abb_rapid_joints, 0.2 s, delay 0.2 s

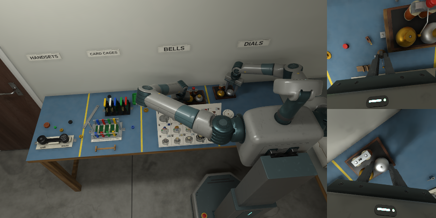R joints 77 14 -103 70 -97 71 -81, 677 -56 41, 0 0 -100, -65 -76 0, 57. L joints 85 56 -117 107 -109 58 -122, 557 361 56, 10 0 -99, 0 -100 0, 17. Torso joints 907. Base. Camera -422 523 1421, 58 -3 -81, -7 -100 -2
T_ROB_R: MoveAbsJ [76.9,13.8,-103.2,70.1,-97.1,70.5,-80.7], vmax, fine, tool0;
T_ROB_R: g_MoveTo 56.8;
T_ROB_L: MoveAbsJ [85.2,56.2,-117.3,107.0,-109.1,57.7,-122.0], vmax, fine, tool0;
T_ROB_L: g_MoveTo 16.8;
Set_torso [906.7];
Set_base [0.0,0.0,0.0];

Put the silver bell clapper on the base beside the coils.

T_ROB_R: g_MoveTo 67.8;
T_ROB_L: MoveAbsJ [85.1,56.2,-117.3,106.9,-109.0,57.6,-122.1], vmax, fine, tool0;
T_ROB_L: g_MoveTo 0.0;
